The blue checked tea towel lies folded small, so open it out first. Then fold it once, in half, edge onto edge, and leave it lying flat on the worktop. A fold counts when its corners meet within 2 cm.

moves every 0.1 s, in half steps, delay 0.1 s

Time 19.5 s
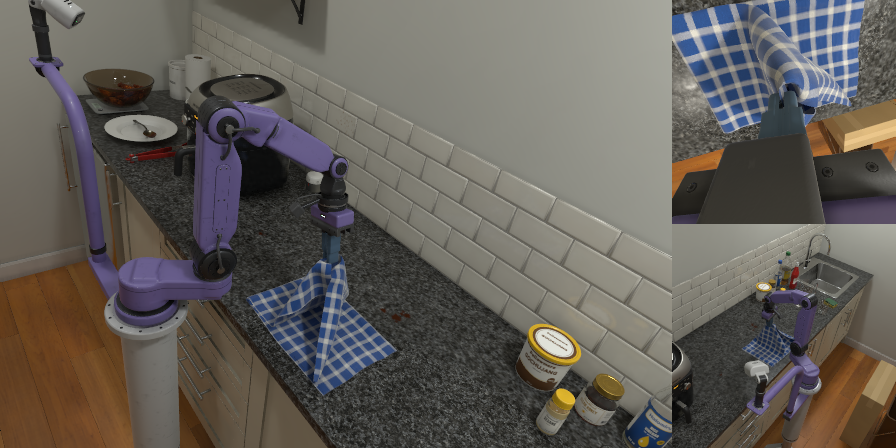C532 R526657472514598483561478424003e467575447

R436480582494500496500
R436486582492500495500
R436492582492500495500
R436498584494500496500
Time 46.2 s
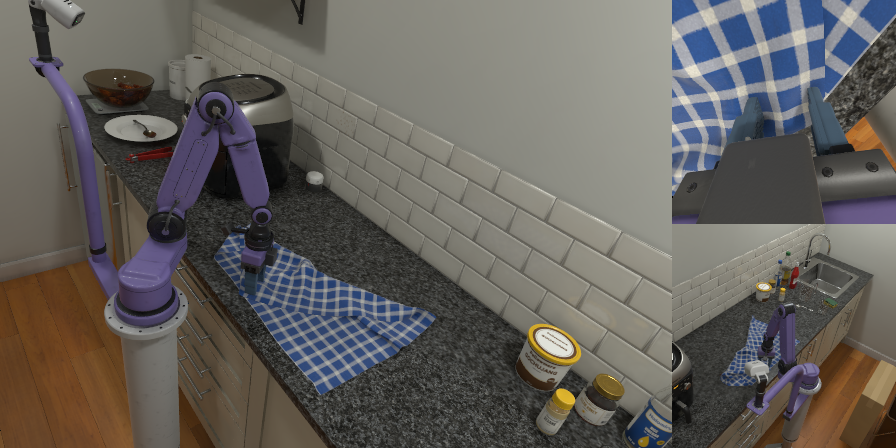C532 R486699483500600501477500403047e460580477

R500500500500500500509
hold
hold
hold
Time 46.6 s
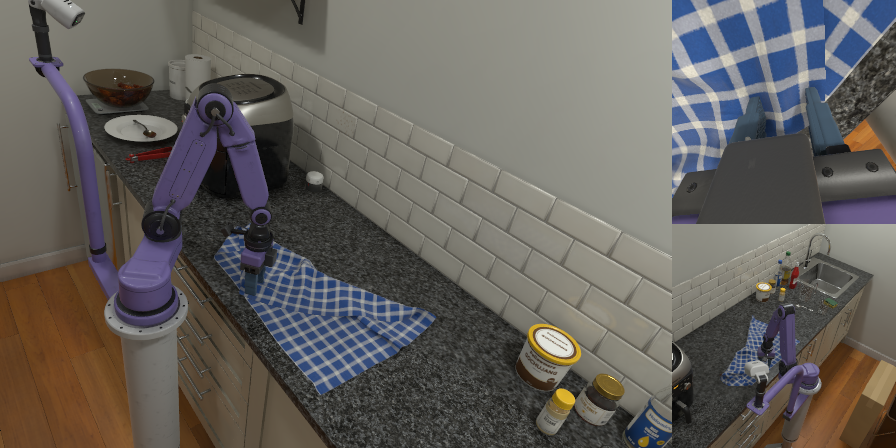C532 R486700483500600500478500403043e460580478

hold
hold
R500502500
hold
R500504500
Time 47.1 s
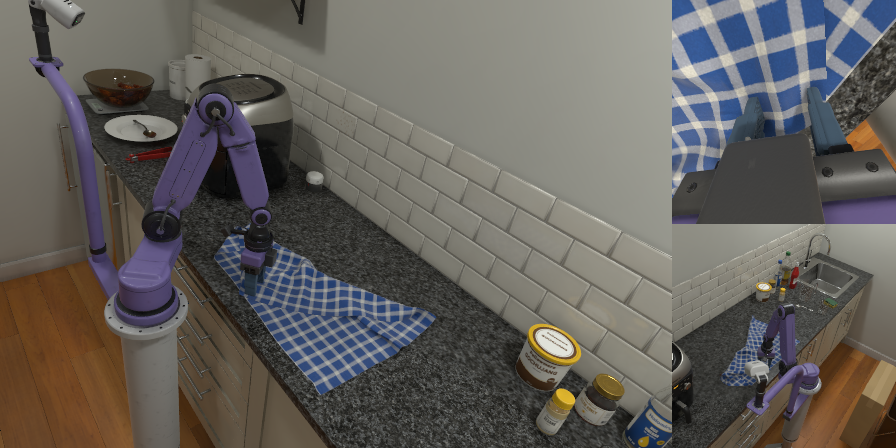C532 R486700483500600500478500403046e460581478

R500504500
R500504500500500500490
hold
hold
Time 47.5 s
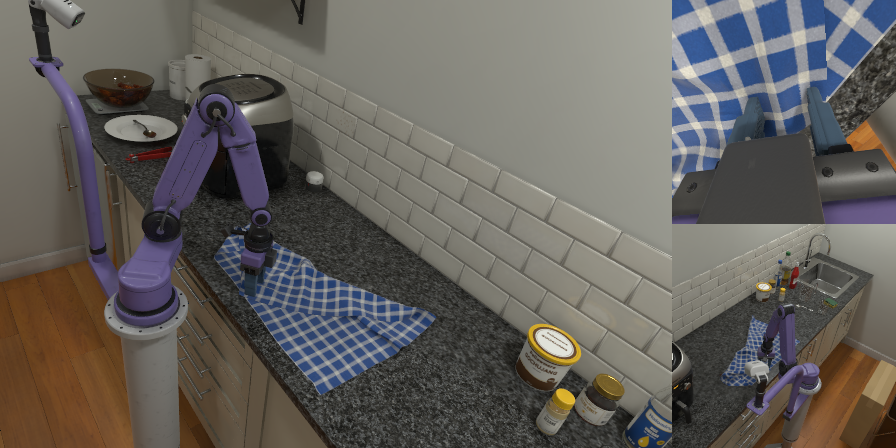C532 R486700483500600500478500403044e460581478

hold
R500504498500500500490
hold
hold
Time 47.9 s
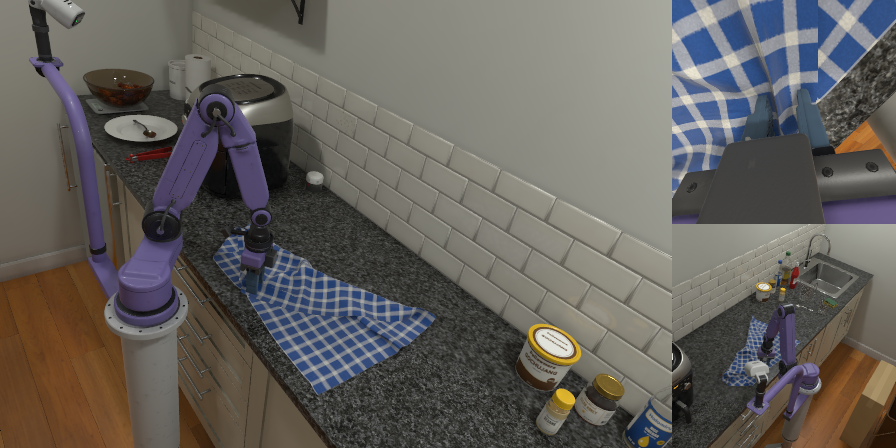C532 R486700483500600500478500403027e460581478

hold
R500504500500500500491
hold
hold
